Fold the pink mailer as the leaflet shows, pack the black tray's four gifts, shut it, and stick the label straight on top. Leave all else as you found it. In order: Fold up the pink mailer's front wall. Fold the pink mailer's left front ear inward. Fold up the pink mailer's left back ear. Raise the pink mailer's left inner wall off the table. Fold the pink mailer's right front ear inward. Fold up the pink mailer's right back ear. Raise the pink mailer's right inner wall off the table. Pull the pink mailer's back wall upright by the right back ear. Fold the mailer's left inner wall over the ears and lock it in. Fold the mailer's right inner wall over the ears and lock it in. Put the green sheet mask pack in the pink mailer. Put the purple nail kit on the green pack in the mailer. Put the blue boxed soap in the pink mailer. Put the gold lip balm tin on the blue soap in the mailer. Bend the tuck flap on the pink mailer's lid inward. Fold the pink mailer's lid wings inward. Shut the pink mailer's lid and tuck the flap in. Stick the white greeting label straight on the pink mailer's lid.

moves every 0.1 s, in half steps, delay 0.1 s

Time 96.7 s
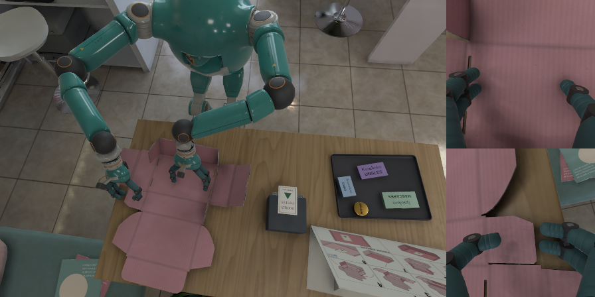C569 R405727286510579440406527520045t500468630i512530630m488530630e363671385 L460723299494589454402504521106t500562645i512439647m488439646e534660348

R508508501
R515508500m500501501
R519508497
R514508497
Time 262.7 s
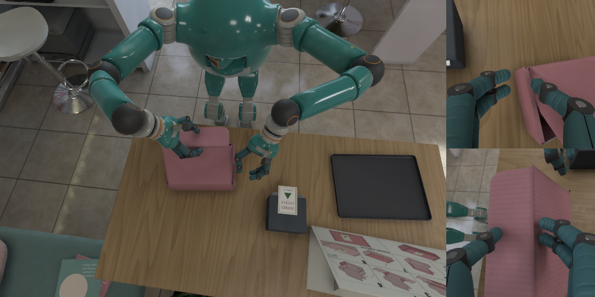C569 R472679320554583512503512401048t500467646i512532647m488532647e401660369 L511694299459581458409467526026t500522646i512479646m488479647e597659363

L435498459518494503500e414492462
L414508472
L406514478
L405518479498500499500
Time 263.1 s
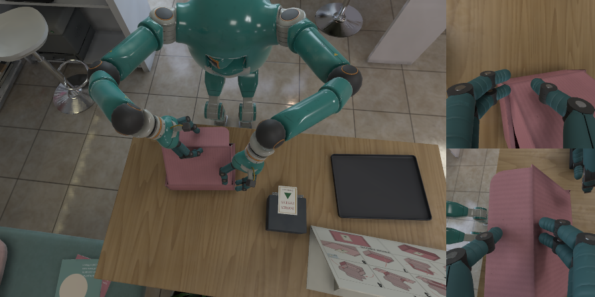C569 R472679320554583512503512401048t500467646i512532647m488532647e401660369 L497693290458585469409462517026t500522646i512479646m488479647e578658354

L413530481
L427546484
L454554490
Rt500500499 L482548497
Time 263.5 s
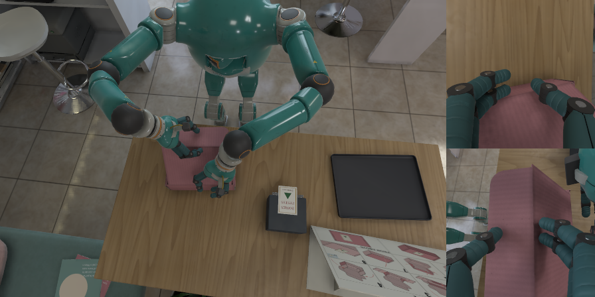C569 R472679320554583512503512401048t500467646i512532647m488532647e401660369 L478700286459586468409463517026t500522646i512479646m488479647e560661350

L498530499
hold
hold
hold
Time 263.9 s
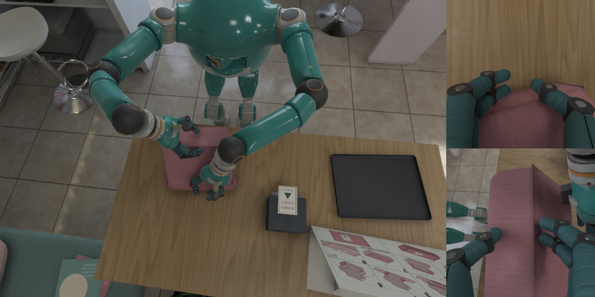C569 R472679320554583512503512401048t500467645i512532647m488532647e401660369 L476707286459585468409463517026t500522646i512479646m488479647e559665349

R496502500492504499500e480496512 L500500506t500501500i500498500m500498500
R492506499483508500500t500500501m500499500 L499500513
R493508502478508500500 L499500514
R498510506477502499500 L500502511
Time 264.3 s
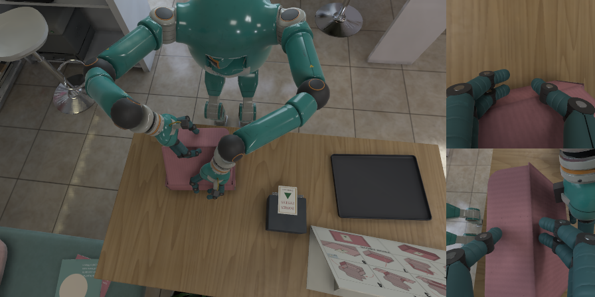C569 R471680320555584503499504400048t500467645i512532647m488532647e397659371 L475707288459585468409462517028t500523646i512478646m488478647e560664349

R500512506476500501500
R500514506474500500500
R500518506470500499500
R499524504468500500500
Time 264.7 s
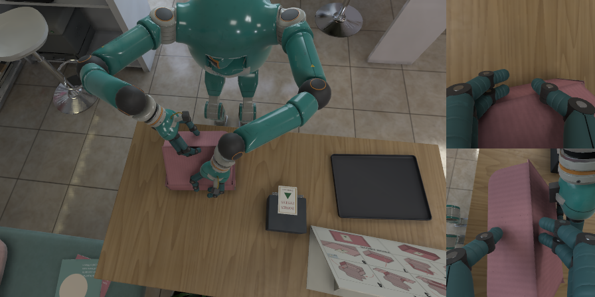C569 R471682321555583486499485401047t500467646i512532647m488532647e390661375 L475707289459585468409462517029t500523646i512477646m488478647e561664350

R499526502471500502500
R501526498476500501500
R500526494480500501500
R499526491485500500500
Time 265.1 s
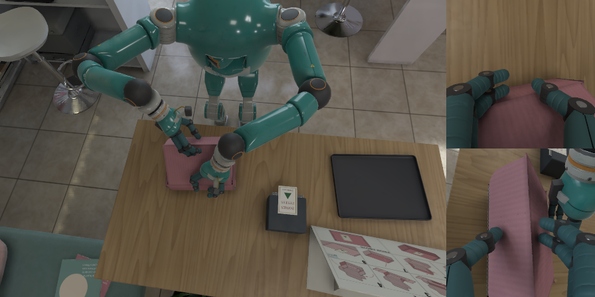C569 R471687321554579470499465406047t500467646i512532647m488531647e383664380 L475707289459585468409462517029t500523646i512477646m488478647e561664350

R499528487496500500500
R500528485
R500530494498500499500e494508504
R500532504489500500500e484506513
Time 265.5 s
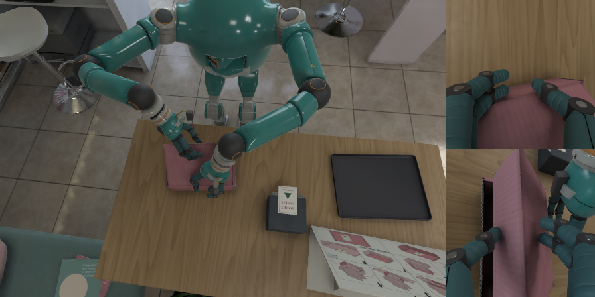C569 R471692320554577467499461408048t500467646i512532647m488531647e382666381 L475707288459585468409462518029t500523646i512477646m488477647e561664350

R498532510480502501500
R498532510478502500500
R498522506485500500500
Rt500501499
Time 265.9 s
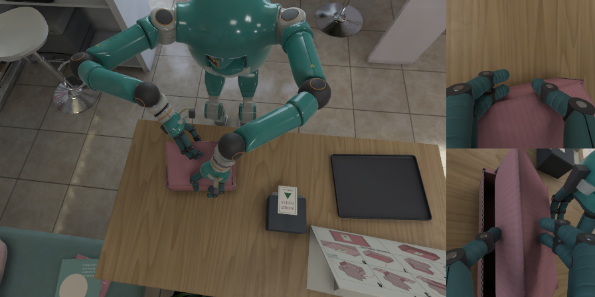C569 R471698322554572457499449414048t500466646i512532647m488532647e378668385 L475707289459585468409462518029t500523646i512477646m488477647e561664350

hold
R500504496
Rt500502500
R499512497494502500500
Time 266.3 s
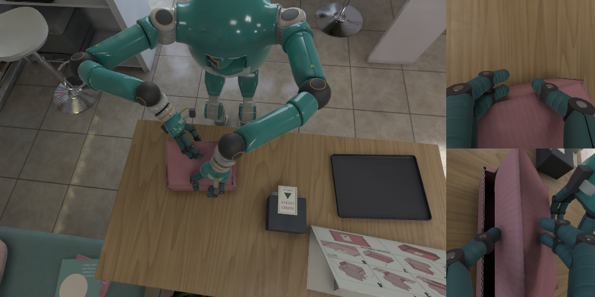C569 R471698322554572456499448415049t500466645i512532647m488532647e377668386 L475707289459585468409462518029t500523646i512477646m488477647e561664350

R501526503480502501500i500498500m500497500
R502526516480500501500t500505499i500495499m500495499
R502514527494500500500
R500504526511500500500t500504500 L510480496
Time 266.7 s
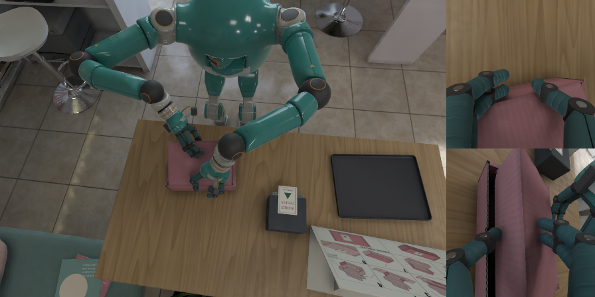C569 R471702325554567449499439420047t500467645i512529646m488534647e375670388 L475707288459585468409462518029t500523646i512477646m488477647e561664350

R500504517525500501500t500502500i500499500m500493499 L527442485
R500504511532500500500 L549422485
R503506510536502501500 L566428496
R502508507537502504500m500493499 L581440506
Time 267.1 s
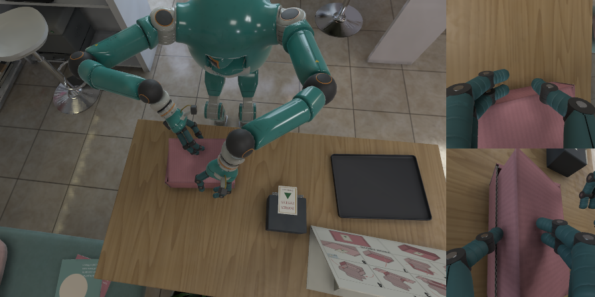C569 R471702329554575461499455411046t500469645i512528646m488535647e375669388 L483695286459585468409462517029t500523646i512477646m488477647e563660351

R502512507539502505500t500498501i500504501m500497500 L587448513
R502514505539502505500m500496500e526496472 L586458517498504495500
R500514504537500504500e527496474 L581468519492510488500e561478526
R501512503531500504500m500494499 L564478517487514484500
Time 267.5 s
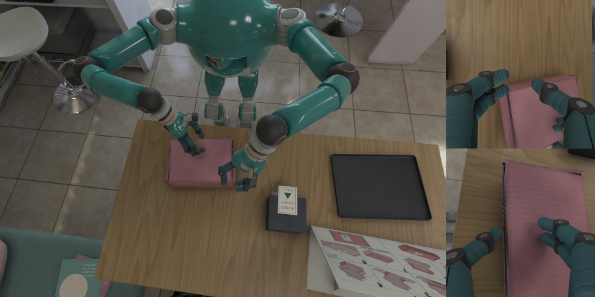C569 R472705330551584483498481402049t500467646i512531647m488535647e381668382 L502685289460586467408465520029t500523646i512477646m488477647e578656355

R502510501524500505500 L544490513482518480500
R499514502519500506500m500494500 L530504510481520477500
R500512500515500506500m500494500 L524504510481520477500
R500508500 L524504510481518477500
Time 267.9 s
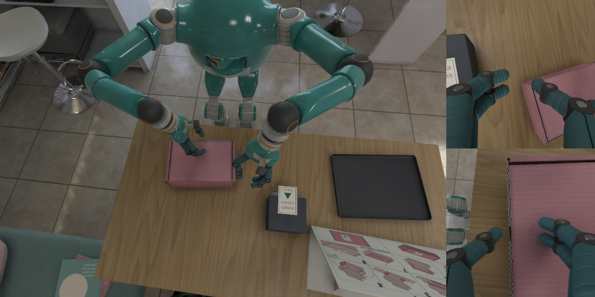C569 R472707331548588497499497400048t500467646i512532647m488532647e385669378 L512683292468586460408483536029t500523646i512477646m488477647e587652359

R500508500504500501500 L526504510481518477500
R497486501504504500500 L526504510481520477500
R494446500506508500500 L526504510481520477500
R490428494505514498500m500501500 L526504510479520477500
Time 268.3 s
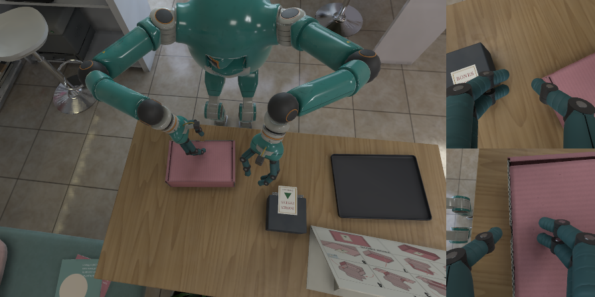C569 R471704331547588499497501400046t500467646i512532647m488529647e387668377 L517684294477584451414505550029t500523646i512477646m488477647e592651362

R481450493508524497500m500503500 L528502511479520477500
R474476490512532496500 L525504512481518477500
R473486487513532494500m500502500 L525504512480518479500
R473490487513532494500 L526504510480520479500
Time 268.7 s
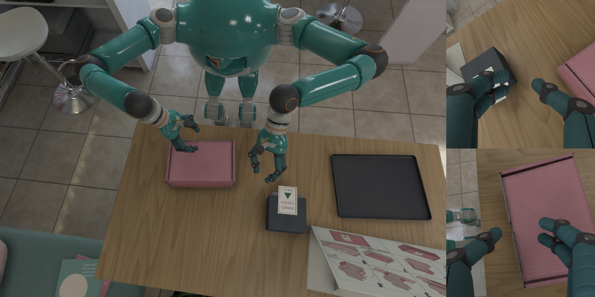C569 R467694329549587496478508403047t500467646i512532647m488531647e386664378 L523684297483579441424528559029t500523646i512477646m488477647e597651366

R474490490512534496500 L529506509481520477500
R474490490512534496500e484488517 L526506510481518477500
R473490487512532496500e487486516 L526504510481518477500
R473488487512532496500 L528504511481520477500
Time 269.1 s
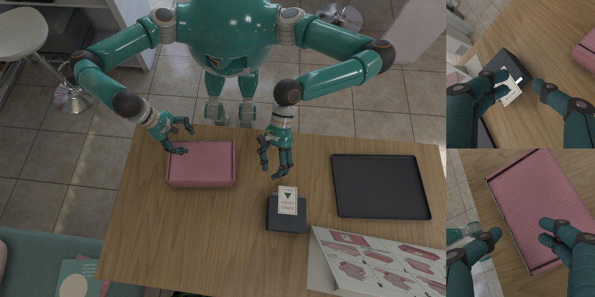C569 R461692326550586492455518412047t500467646i512532647m488531647e382662382 L529685299487572432440549563029t500523646i512477646m488477647e603651370

R474490490512532496500 L528506511481520477500
R474488490510532496500 L526504510481520477500
R474490490511532494500 L526506510481520477500
R474490490513534494500 L528504511480518479500
